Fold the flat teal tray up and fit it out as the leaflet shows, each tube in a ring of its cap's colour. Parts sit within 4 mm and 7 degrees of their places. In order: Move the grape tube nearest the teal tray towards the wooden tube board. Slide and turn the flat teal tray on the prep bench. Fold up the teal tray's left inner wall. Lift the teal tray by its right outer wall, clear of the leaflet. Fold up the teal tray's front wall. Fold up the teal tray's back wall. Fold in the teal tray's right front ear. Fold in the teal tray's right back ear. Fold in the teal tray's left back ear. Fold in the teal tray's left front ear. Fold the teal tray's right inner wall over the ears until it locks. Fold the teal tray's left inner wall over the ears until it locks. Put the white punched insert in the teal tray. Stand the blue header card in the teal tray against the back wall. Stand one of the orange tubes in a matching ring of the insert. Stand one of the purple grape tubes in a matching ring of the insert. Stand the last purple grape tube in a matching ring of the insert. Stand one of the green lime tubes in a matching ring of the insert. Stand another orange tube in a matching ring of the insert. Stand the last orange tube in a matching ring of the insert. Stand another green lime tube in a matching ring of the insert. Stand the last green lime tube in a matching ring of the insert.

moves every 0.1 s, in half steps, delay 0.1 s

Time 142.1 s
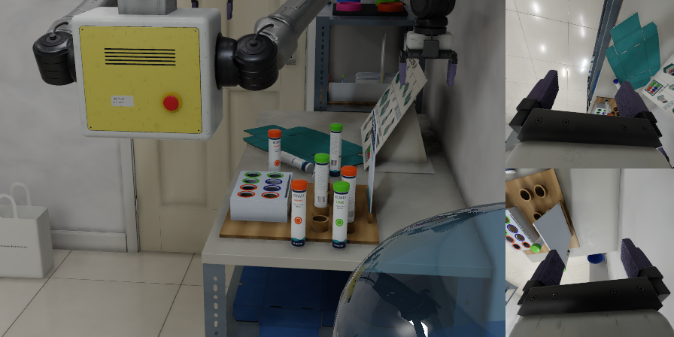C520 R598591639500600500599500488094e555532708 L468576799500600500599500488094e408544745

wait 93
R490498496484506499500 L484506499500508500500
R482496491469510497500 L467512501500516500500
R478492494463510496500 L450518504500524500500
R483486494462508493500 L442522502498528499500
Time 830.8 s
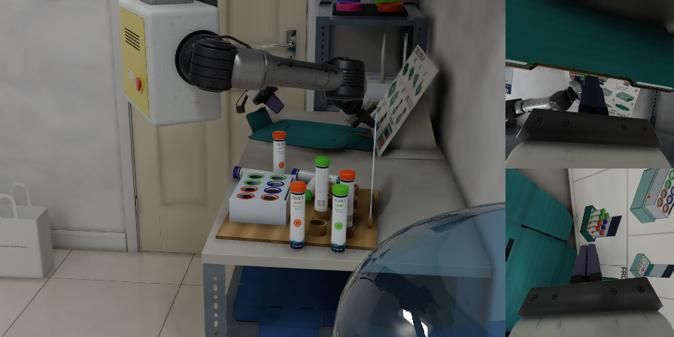C520 R593656781561564546571430502000e559599683 L522652809568561460550500586000e409627822

R530500455500508500500 L536500475500508500500 B500500522
R528500454500510500500 L536500475500510500500 B500500523
R528500454500510500500 L538500477500510500500 B500500522
R526500457500508500500 L537500478500508500500 B500500521
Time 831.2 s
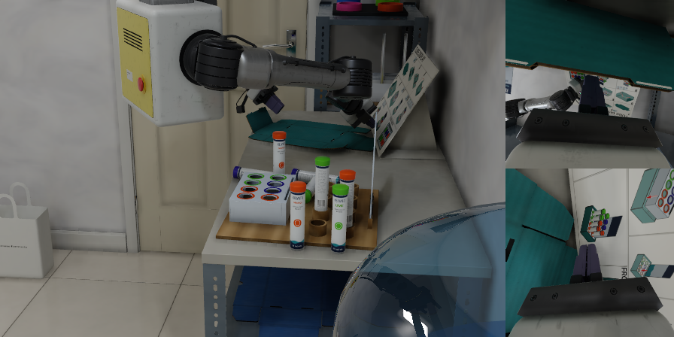C520 R593655781562564546571430501000e564598683 L522651809568561460550500586000e409632819

R527500460500508500500 L534500479500508500500 B500500520
R523500463500508500500 L529500480500506500500 B500500518
R519502469500506500500e513490480 L524500484500506500500 B500500515
R516502474500504500500e511492483 L522500488 B500500513
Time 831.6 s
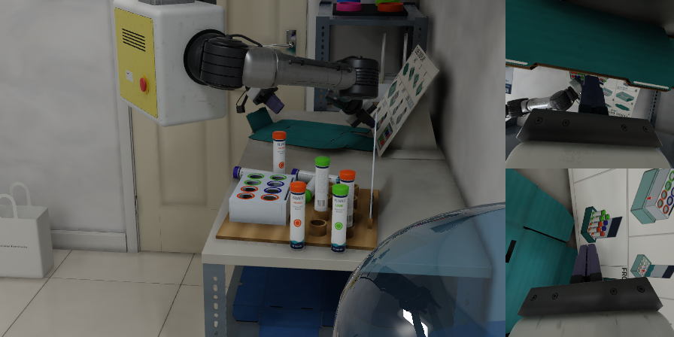C520 R593655782562564547571430501000e567597684 L522652809569561461550500587000e410635817

R514498481500504500500 L518500490500504500500 B500500510
R508500486 L511500493 B500500507
R504500493
hold
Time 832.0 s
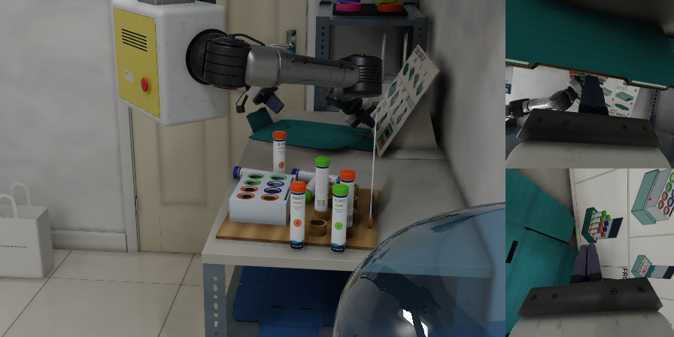C520 R593656782561564547571430502000e569597684 L522652809569561461550500587000e410636816

L500500500
hold
hold
hold
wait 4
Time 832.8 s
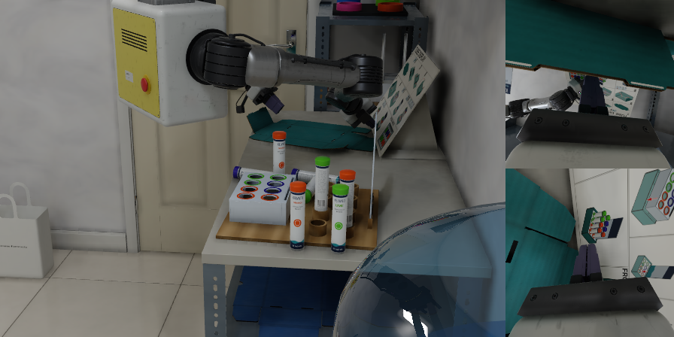C520 R593656782561564547571430502000e569597684 L522652809569561461550500587000e410636816

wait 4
R502500515 L502486513
R506500536 L504476531
R507498556 L507480561500502500500
R509498565 L511494582500506500500
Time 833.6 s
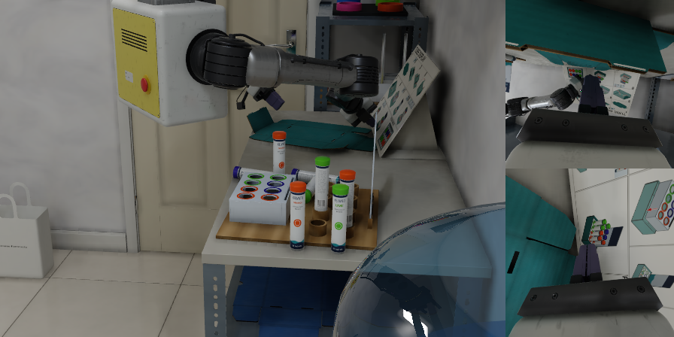C520 R594655788561564547571430502000e565598690 L523648816568561460550500587000e412634818

R510500556499502502500 L512502587500506500500
R512500541 L511508582500506500500
R515502521 L507520556
R516504508 L504534528
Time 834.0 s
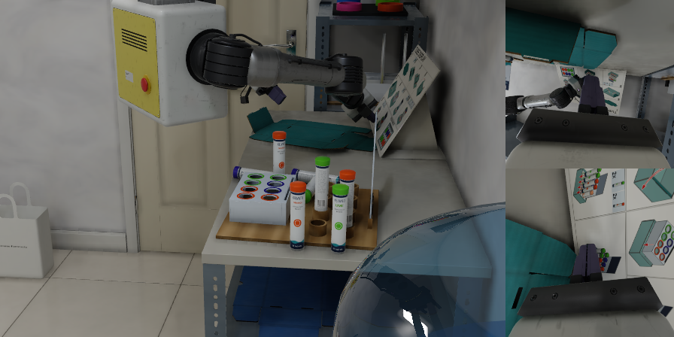C520 R597656798561564546572431502000e558600700 L525650833567561457554500584000e420633819

R517504499 L500546507502500501500
R515502498 L500550500
R510500499 L501544498
L499536497
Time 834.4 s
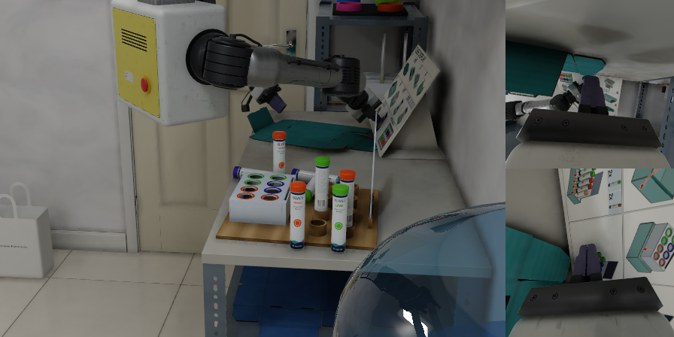C520 R600656798561564546572431502000e557601700 L525660834566561457554500584000e421636817

L495522492
L494508487
L494500487
R501500498 L494500487
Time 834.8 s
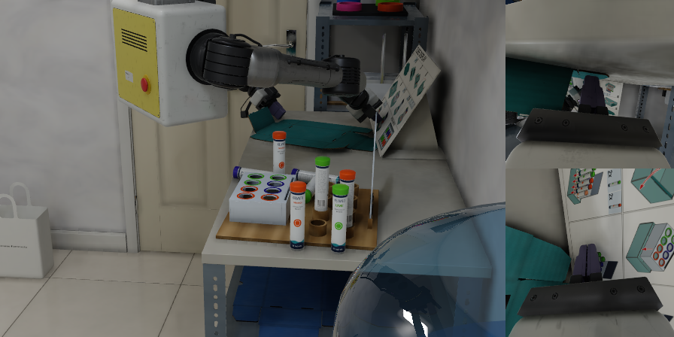C520 R600656798561564546572430502000e557601700 L524663832566562458554500584000e419637816

R501500491 L495500485
R500502481 L495498481
R499502478 L498500477
R501500479 L498500477
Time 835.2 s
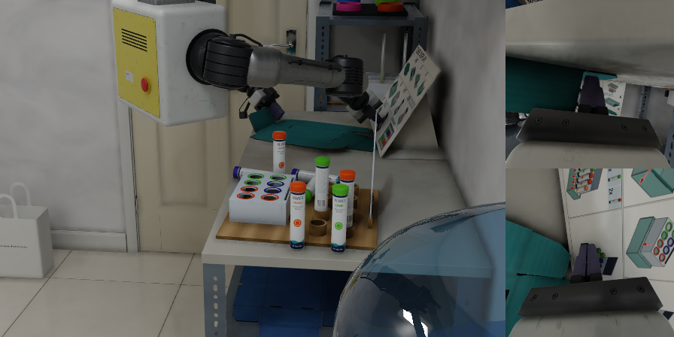C520 R600656795561564546572430502000e560600697 L523663828566562458554500584000e417638816

R501500479e516490482 L498500480
R502500478 L498500480
R503500476 L499500478
R503502476 L498500477
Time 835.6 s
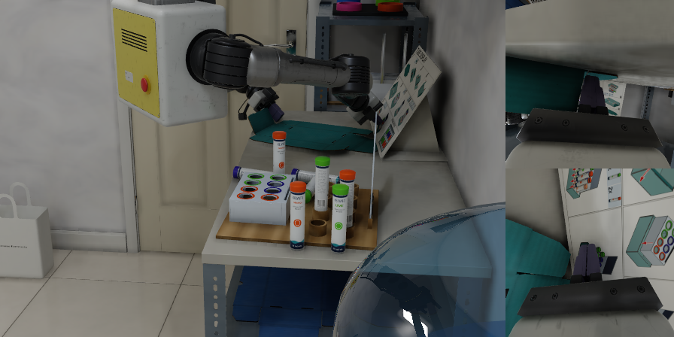C520 R600656790561564546572431502000e563599692 L522663824566562458554500584000e415638815

R504502479 L498500477
R504502479500500500500 L499500478
R505502477 L499502478
R506502475 L499502476
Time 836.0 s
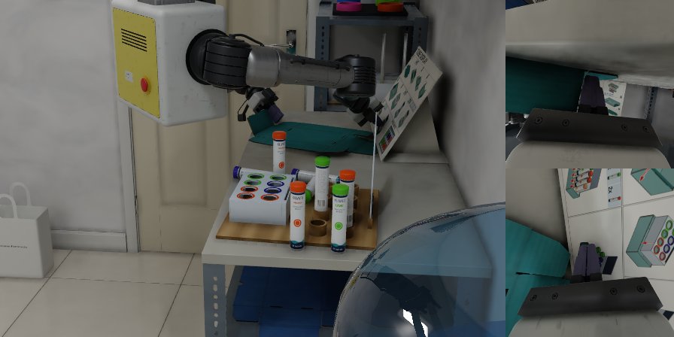C520 R599656786561564547572431502000e566598688 L522663819566562458554500584000e413639814

R506502475 L498500477
R508502476 L499500478
R508502476 L499500478
R508502476 L498500477
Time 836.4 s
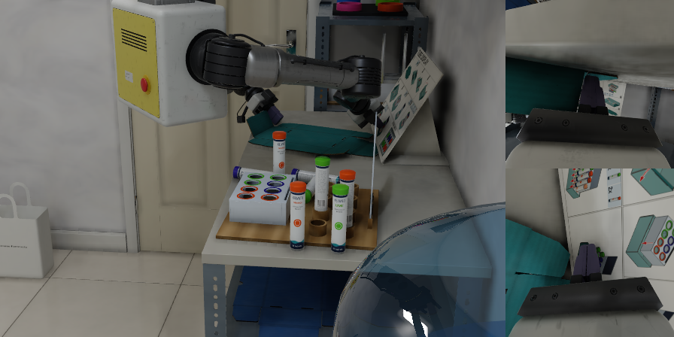C520 R599656782561564547572431502000e569598683 L521663815566562458554500584000e412640814

R508502476 L499500478
R508502479 L500500481
R508502486 L501500487
R510502492
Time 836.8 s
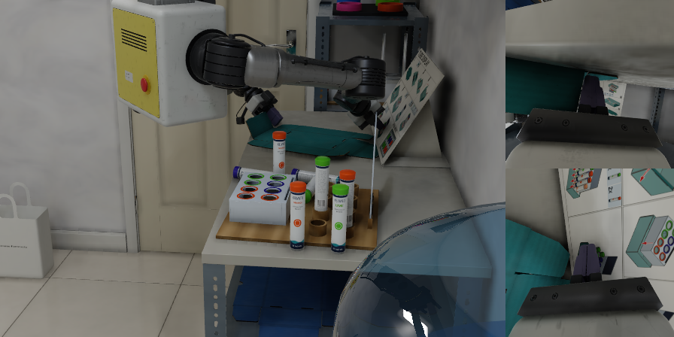C520 R599656778561564547572431502000e570598680 L521663811566562458554500584000e411640813

R509502496
hold
hold
hold
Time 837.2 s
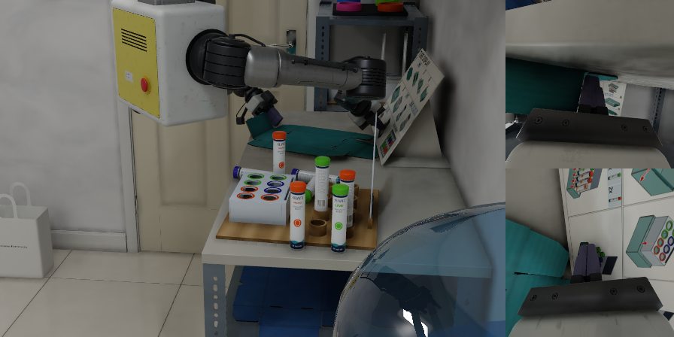C520 R599656778561564546572431502000e570598680 L521663811566562458554500584000e411640813

hold
hold
hold
R493500512 L497500501
R480500528e487496529 L494502501
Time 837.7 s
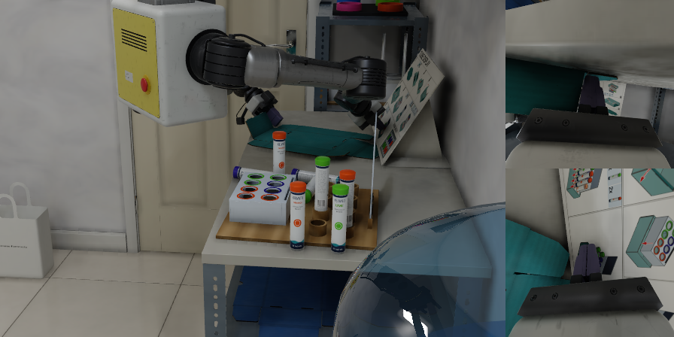C520 R599656778561564546572431502000e570598680 L521663811566562458554500584000e411640813

R485500559 L492502505
R499500582 L490502508
R502500584 L493502507
R505500569 L494502506
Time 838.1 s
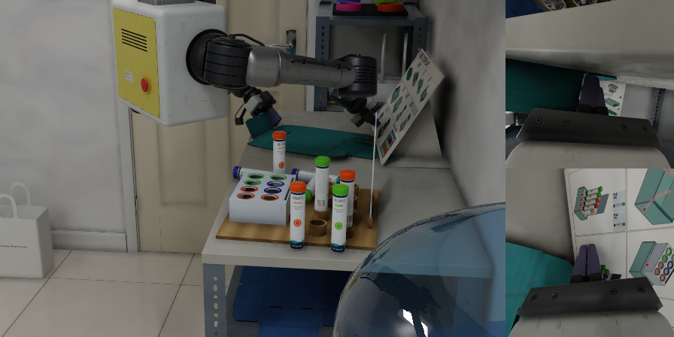C520 R597656791561564546572431502000e562599695 L519663812566562458554500584000e409640813

R510500541 L493504503
R513500520 L494504501
R517502503 L497502501
R519502495
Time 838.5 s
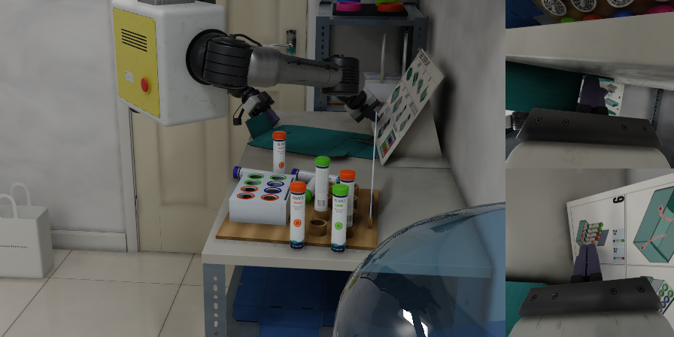C520 R599656799561564546572431502000e556601701 L518664813566562458554500584000e408639813

R520502494
R521504492
R520504491
hold
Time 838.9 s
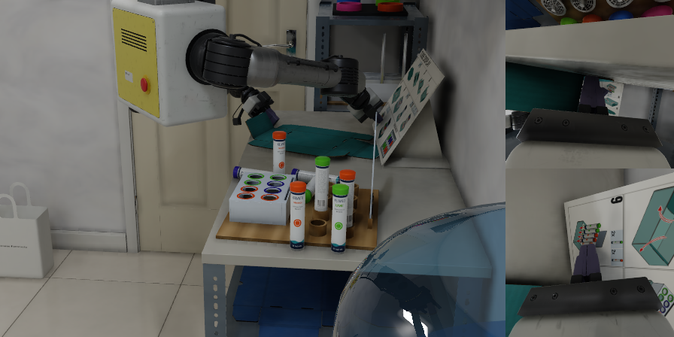C520 R601656798560564547572431502000e557601701 L518664813567562458554500584000e408639813

hold
R513504494
hold
hold
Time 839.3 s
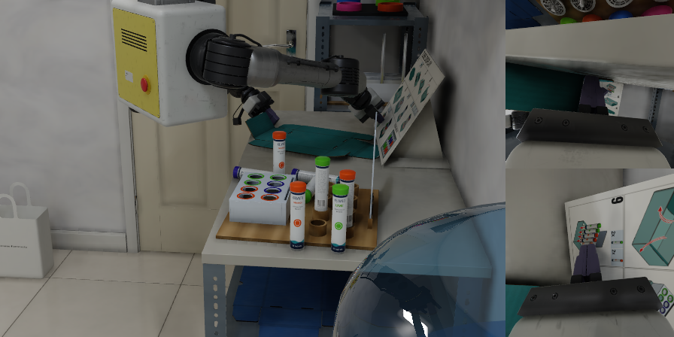C520 R602656798561564547572431502000e557601701 L518664813567562458554500584000e408639813

hold
hold
hold
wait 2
R509504496 L497500493
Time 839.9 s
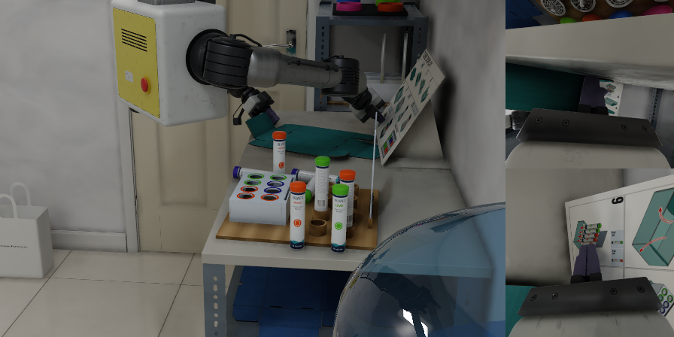C520 R603656798561564546572431502000e557601701 L518664813567562458554500584000e408639813

R512504496
R514506492 L495502492
R516506493 L496502491499498502500
R517506492 L495502490
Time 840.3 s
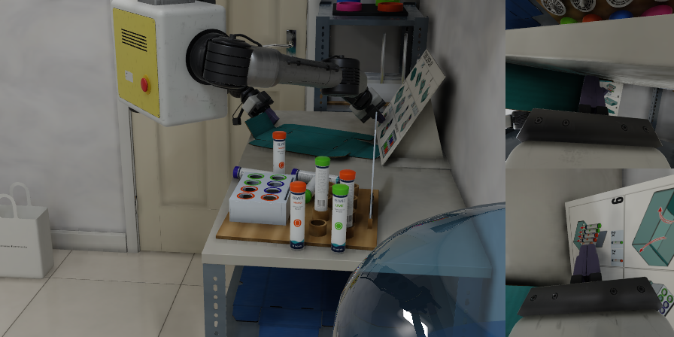C520 R603656798561564546572431502000e557601700 L518664813567562459553500585000e407639813

R518506490 L495502490
L496502488
L496502488500500500500
hold
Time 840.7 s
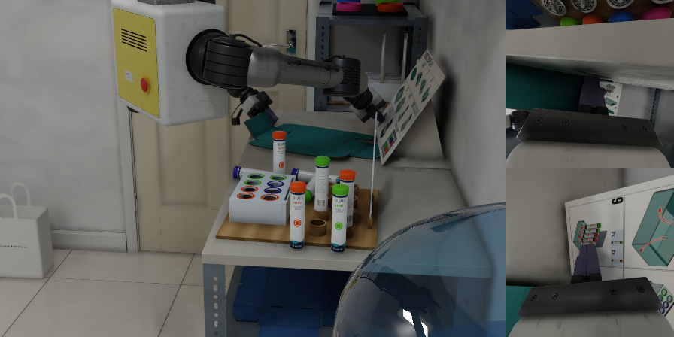C520 R603656797561565547572431502000e558601700 L517664812567562459552500585000e406639813

L496502488
L496502488499500502500
L496502488499498502500
L496502488
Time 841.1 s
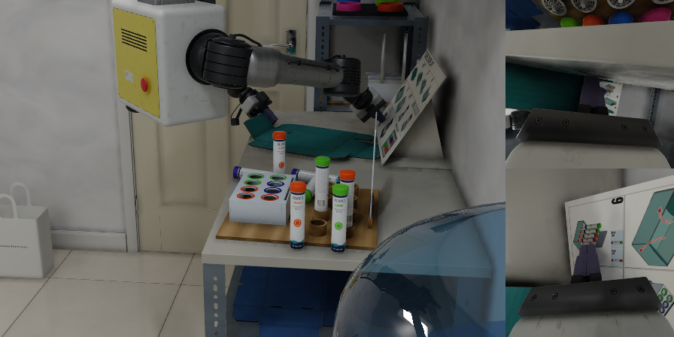C520 R603656797561564547572431502000e558601700 L517664812568562460551500586000e406639813

L494502487
hold
L495504490500500500500
L495504490
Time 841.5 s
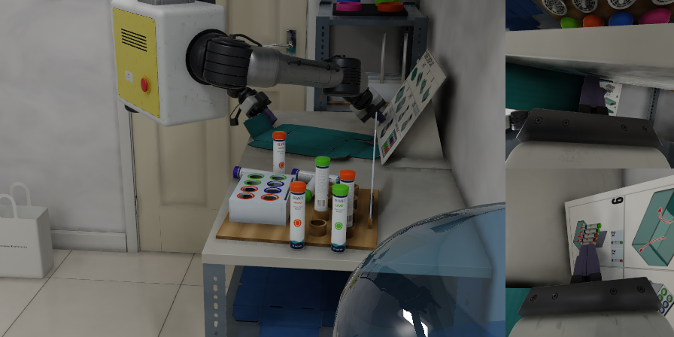C520 R603656797561565546572431502000e558601699 L516664811568562461551499586000e405639812

L494502487
R518510494 L496502488497500501500
L496502488
L496502488
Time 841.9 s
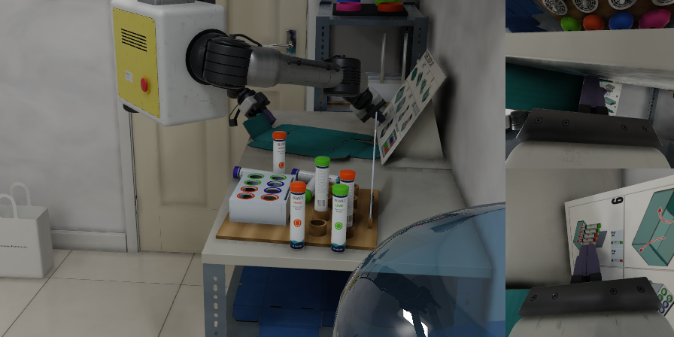C520 R603656797561564546572431502000e558601700 L515664810568561461550500587000e404639812

L496502488500500500500
L496504488
L496504488499500502500
hold
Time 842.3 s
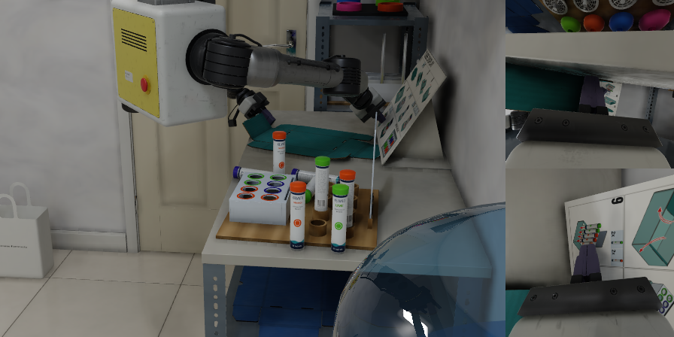C520 R603656797561565546572431502000e558601700 L515664810569561461549500587000e403639812

L496502491
hold
hold
hold
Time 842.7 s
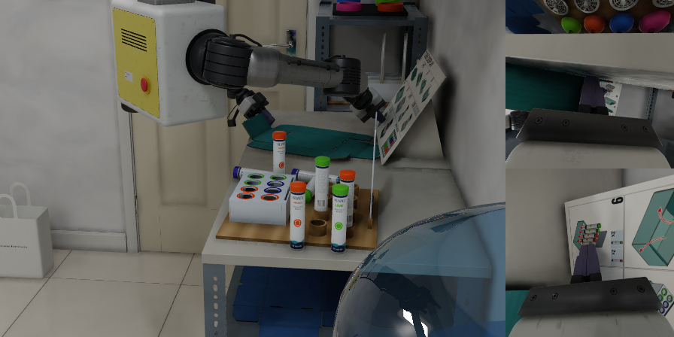C520 R603656797561565546572431502000e558601700 L514664809569561461549500587000e403639812

hold
hold
R519510493 L499502490500500500500
R521508492 L497502489
R522508490 L497502489
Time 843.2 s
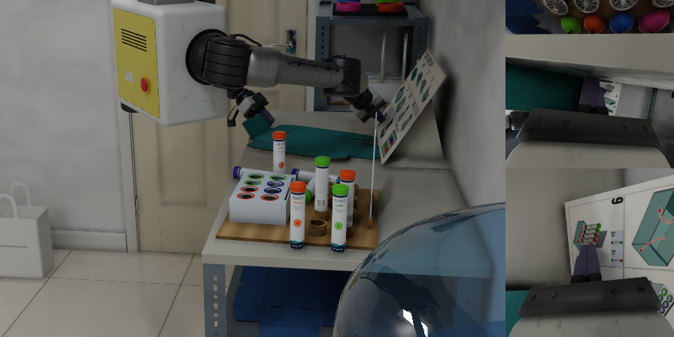C520 R603656797561565546572431502000e558601699 L514664809569561462549500587000e402639812

R522508490 L497502489
R523506489 L497502489500500500500
R525506487 L497502489
L497502486499500502500
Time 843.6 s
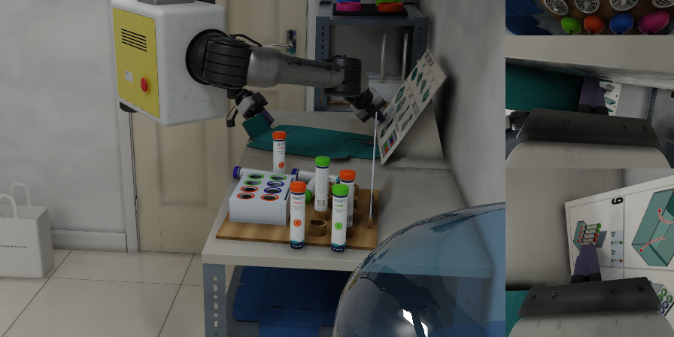C520 R603656797560565547572431502000e558601699 L513664809569561462548500588000e401639812

R525506487
L498502487500498500500
L499502490
L499502490
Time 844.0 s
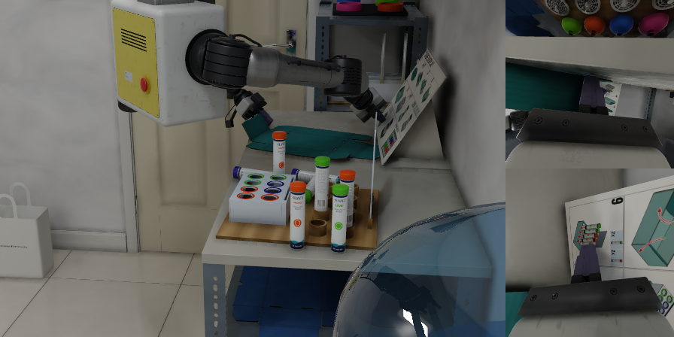C520 R603656797560565547573431502000e558600699 L513664808570562463547500588000e400639811

L499502490
L498502487
hold
L499502490500498500500
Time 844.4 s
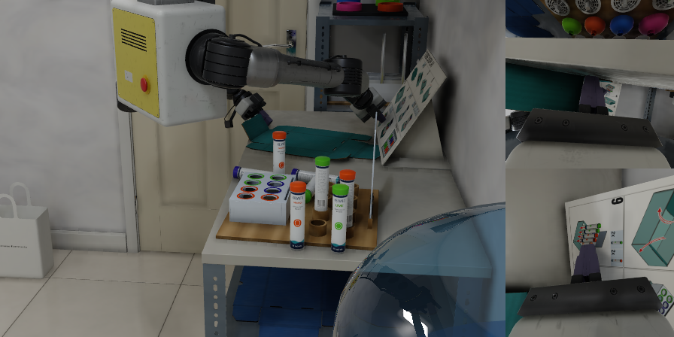C520 R603656797560565547573431502000e559600698 L512664807570562463547500588000e400639811

L499500490
L501500491
L501500491
L499502490
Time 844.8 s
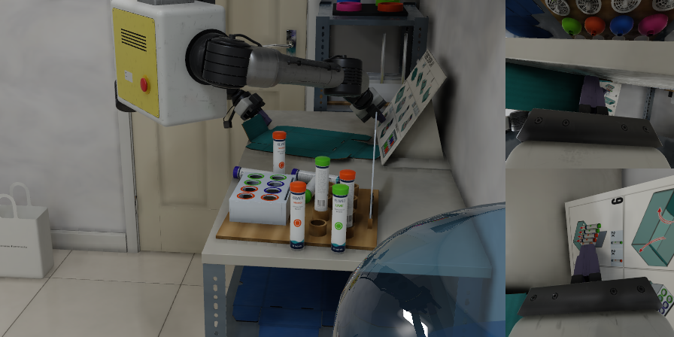C520 R603656797560565547573431502000e559600698 L512664806570562464546500589000e399638811

L499502490500498500500
hold
L501500491
hold
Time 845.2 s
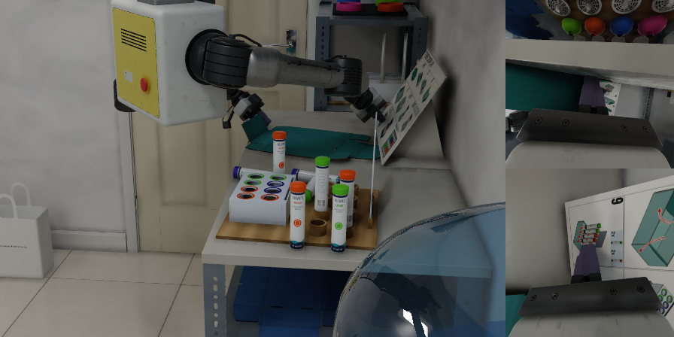C520 R603656796560565547573431502000e559600698 L511664806571562465545499589000e398638811

L500502488
hold
L503500492
hold
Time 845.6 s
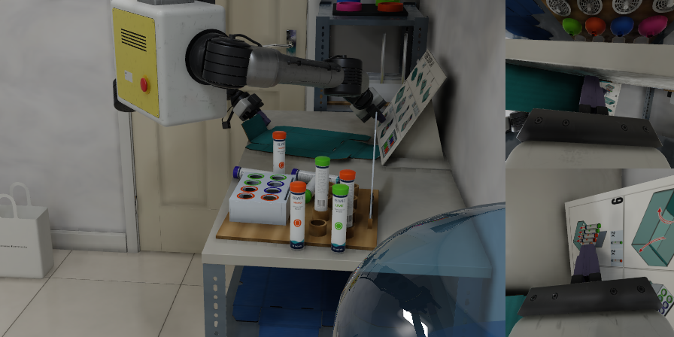C520 R603656796560565547573431502000e559600698 L511664805570562465545500589000e397638811

hold
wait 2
L503502492
hold
hold
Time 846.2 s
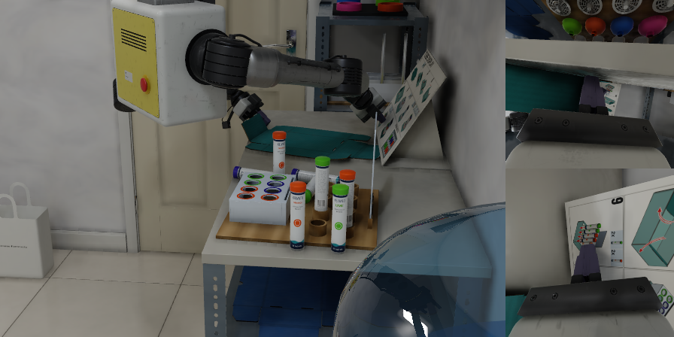C520 R603656796560565547573431502000e559600698 L511664805571562465545499590000e397638811

hold
hold
L503500492500500500500
L501500491
R526504488 L500502488498500499500
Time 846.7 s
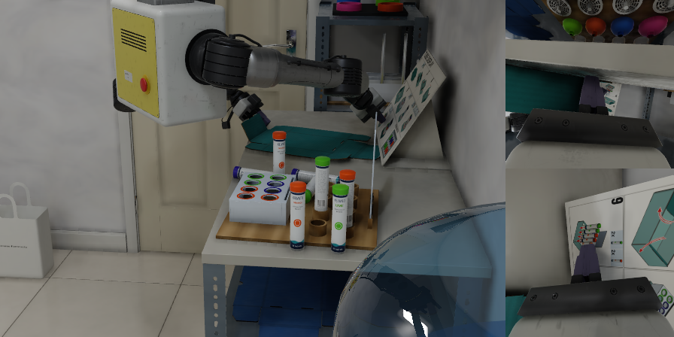C520 R603656796560565547573431502000e559600698 L511664805571562465544500590000e397638811

hold
R525506487 L498502487500500500500
L498502487
L499500490500498500500
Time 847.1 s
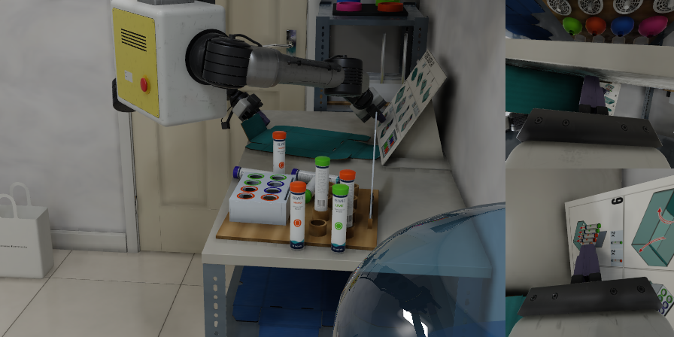C520 R603656796560565547573431502000e559600698 L510664804571562466544500590000e396638810

L503500492
L503500492
L503500492
L502502489500500500500
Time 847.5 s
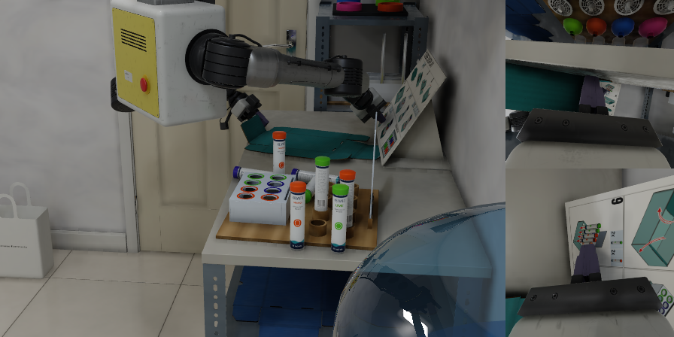C520 R603656796560565547573431502000e559600698 L509664803571561466543500590000e396638810

L500502488500498500500
L498502487
L500502488
R526506488 L503500492
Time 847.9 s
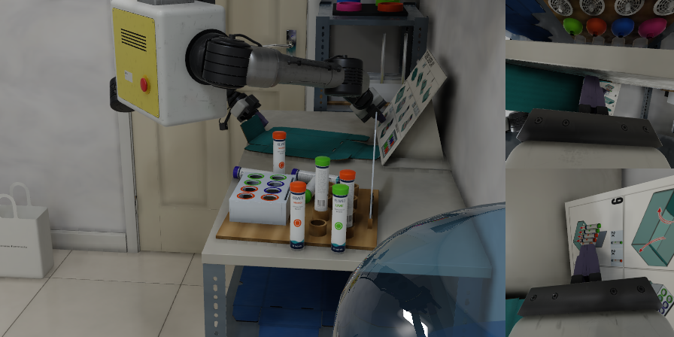C520 R603656796560565547573431502000e559600698 L509664802572562467542500591000e395638810

L502500489
L503500492500498500500
L503500492
hold
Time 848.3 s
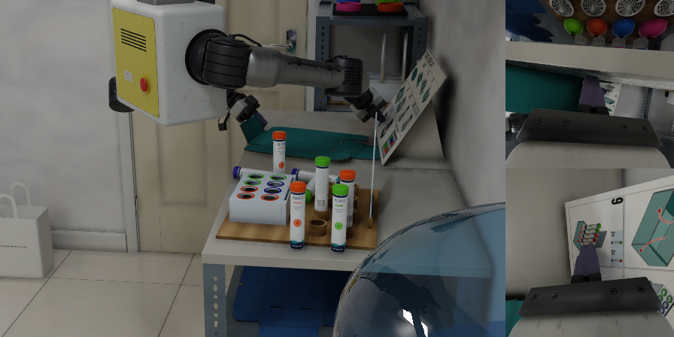C520 R603656796560565547573431502000e559600698 L508664802572562468541500591000e394638809

L501502491
L500502488
L498502487500500500500
L498502487
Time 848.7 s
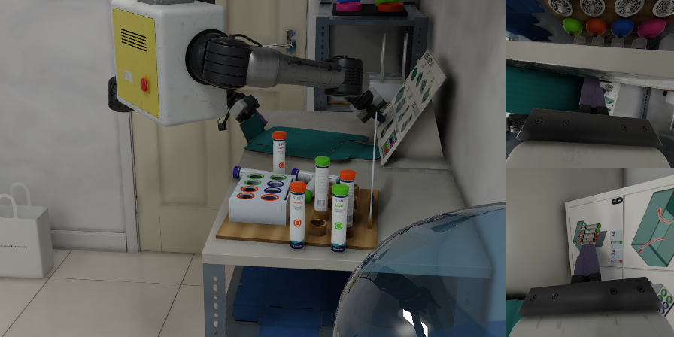C520 R603656796560565547573431502000e559600698 L508664802572562468540499591000e394638809

L500502486497500501500
hold
L505498496
hold
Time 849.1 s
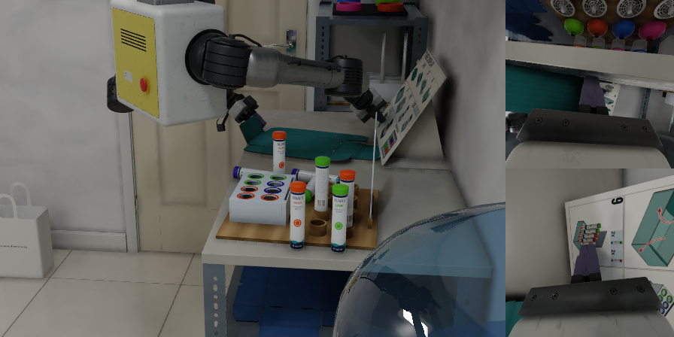C520 R603656796560565547573431502000e559600698 L507664800572562468540501592000e393638809

hold
hold
hold
L503500492501500498500
